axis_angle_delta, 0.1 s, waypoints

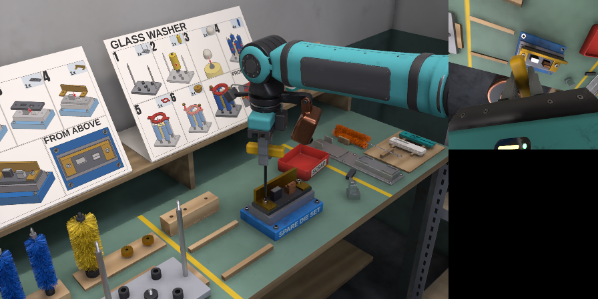R 699 80 192, 0 0 -100, 53 -85 0, 19. Camera 18 713 749, 69 -53 -50, -62 -78 -4

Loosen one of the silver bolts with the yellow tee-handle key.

position: 0.0 0.1 -0.3; rotation: 0.47 -0.50 0.73 0.6; gripper: 0.0
